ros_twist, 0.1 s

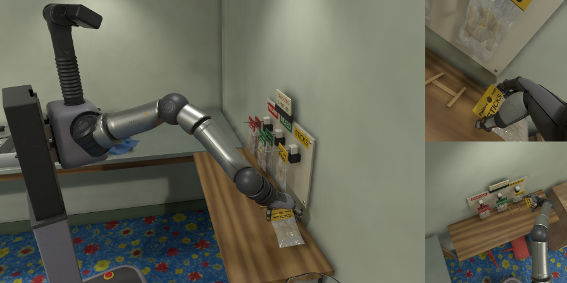R 489 -564 68, 19 19 -96, 89 -44 9, 63, tips 13 1 105, 18 77 105, 3 77 105, -10 77 102. Base. Camera -91 -1182 688, 45 79 -41, 86 -50 -2

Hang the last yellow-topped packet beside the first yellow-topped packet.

twist: {linear: {x: -0.045, y: 0.052, z: 0.110}, angular: {x: 0.21, y: -0.42, z: -0.56}}
gripper: {position: 0.049}
thumb: {thumb_x: 0.000, thumb_y: 0.000, thumb_z: 0.000}
index: {index_x: 0.000, index_y: 0.000, index_z: 0.000}
middle: {middle_x: 0.000, middle_y: 0.000, middle_z: 0.000}
ring: {ring_x: 0.000, ring_y: 0.000, ring_z: 0.000}
cmd_vel: {linear: {x: 0.000, y: 0.000}, angular: {z: 0.00}}
